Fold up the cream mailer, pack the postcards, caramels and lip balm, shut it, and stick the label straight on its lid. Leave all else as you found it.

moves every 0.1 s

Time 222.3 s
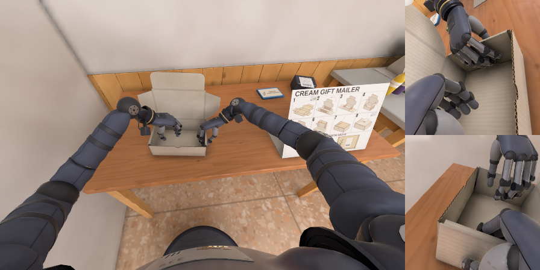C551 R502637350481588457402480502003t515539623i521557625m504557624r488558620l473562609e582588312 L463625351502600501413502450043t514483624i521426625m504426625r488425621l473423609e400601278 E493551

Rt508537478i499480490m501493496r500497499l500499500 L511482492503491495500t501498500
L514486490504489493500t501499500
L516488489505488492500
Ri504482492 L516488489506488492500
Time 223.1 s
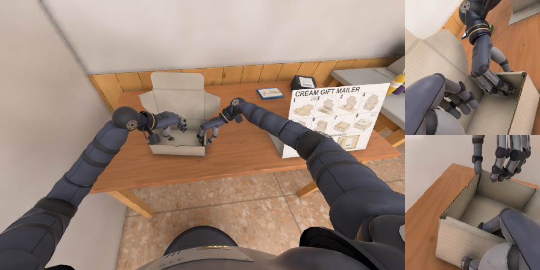C551 R502637350481588457402480503003t517540623i520558625m505558624r488557620l472561609e582588312 L472615345515598514430520432041t515481624i521426625m504426625r488425621l473423609e400607270 E493551

L500501500
Lt506497501i500495500m499499501
Lt532482497i501476499m499488502r499494501l499499500
Lt550461484i503455490m499456500r498474501l497490499
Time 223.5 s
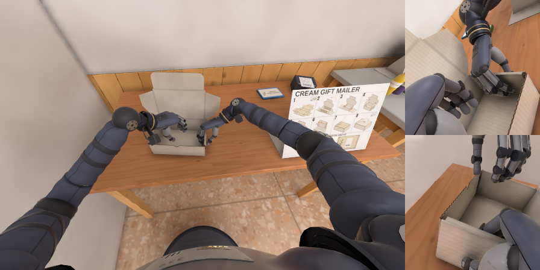C551 R502637350481588457402480503003t516540623i518558625m504558624r488557620l472561609e582588312 L473615345515598514430520432042t525477625i521418626m504423626r487424622l472423609e400607270 E493551

Lt546442467i504447480m500438488r497453493l493479495
Lt516436456i504460478m501439475r496443479l490465485
Lt492451464m501464478r497457477l491467480
Lt489476481i501491492m501489492r499487491l496481487
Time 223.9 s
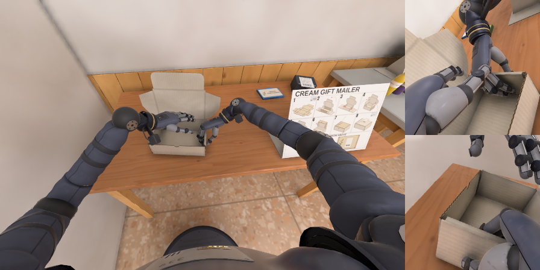C551 R502637350481588457402480503003t516540623i518558625m504558624r488557620l472561609e582588312 L472615345515598514430520432035t568407582i526364604m504352607r483363606l462389596e400607270 E493551

Lt494493495i499499500m500503502r500498498l499492493
Rt505535480i501479491l500498500 Lt499508507i493523517m499530518r500510507l499500500
Lt492522513i491557527m499574513r502549515l502521512
Lt480535511i493580520m501595477r506589494l510563507
